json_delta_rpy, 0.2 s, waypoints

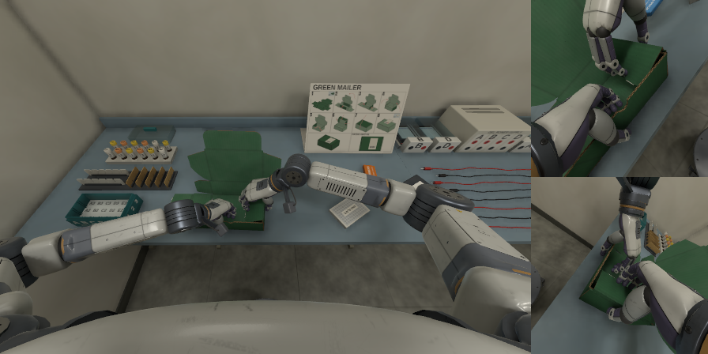R 437 28 64, 1 4 -100, 5 100 4, 53, tips 15 13 124, 21 80 125, 4 82 126, -13 81 122, -27 82 109. L 402 137 18, -9 -7 -99, -91 42 5, 45, tips 15 -17 124, 20 -79 125, 4 -75 123, -12 -75 121, -27 -77 109. Base. Head 0 52. Camera 122 0 637, 62 0 -79, 0 -100 0

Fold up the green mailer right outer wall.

{"right": {"position": {"x": 1.2, "y": -4.2, "z": -17.4}, "rotation": {"roll": -2.5, "pitch": 0.4, "yaw": 0.0}, "grip": 0.34, "thumb": {"thumb_x": 0.5, "thumb_y": 9.0, "thumb_z": -0.6}, "index": {"index_x": 0.0, "index_y": -5.0, "index_z": -1.0}, "middle": {"middle_x": 0.0, "middle_y": -4.2, "middle_z": -0.5}, "ring": {"ring_x": 0.1, "ring_y": -6.5, "ring_z": 0.0}, "little": {"little_x": -0.5, "little_y": -5.8, "little_z": 0.0}}, "left": {"position": {"x": -3.2, "y": 1.6, "z": -12.7}, "rotation": {"roll": 0.7, "pitch": 2.2, "yaw": -0.1}, "grip": 0.50, "thumb": {"thumb_x": -0.1, "thumb_y": -0.5, "thumb_z": 0.0}, "index": {"index_x": 0.3, "index_y": -3.1, "index_z": 1.0}, "middle": {"middle_x": 0.3, "middle_y": -2.7, "middle_z": 1.8}, "ring": {"ring_x": 0.0, "ring_y": -0.2, "ring_z": 0.1}, "little": {"little_x": 0.1, "little_y": 0.2, "little_z": 0.0}}, "head": {"pan": -0.1, "tilt": 0.0}}
